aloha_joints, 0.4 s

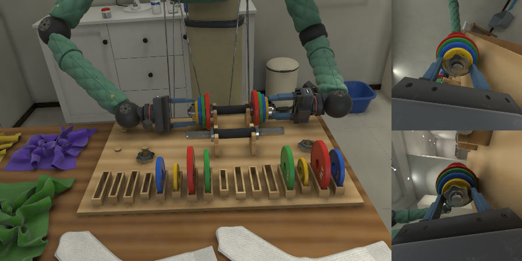R joints 43 31 -86 88 -21 47 -49, 584 109 75, -28 96 0, 33 9 -94, 64. L joints -17 23 13 99 116 -83 6, 511 356 76, 27 -96 0, -16 -5 -99, 64. Torso joints 855. Camera 1484 443 613, -79 -29 -54, -30 95 -7
[-0.297, 0.408, 0.234, 1.725, 2.032, -1.443, 0.101, 0.58, 0.753, 0.540, -1.496, 1.535, -0.359, 0.815, -0.847, 0.59, 0.855]

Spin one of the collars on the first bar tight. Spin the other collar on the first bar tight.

[-0.324, 0.544, 0.116, 1.723, 2.165, -1.315, 0.935, 0.58, 0.610, 0.517, -1.286, 1.533, -0.591, 0.880, -1.599, 0.59, 0.855]
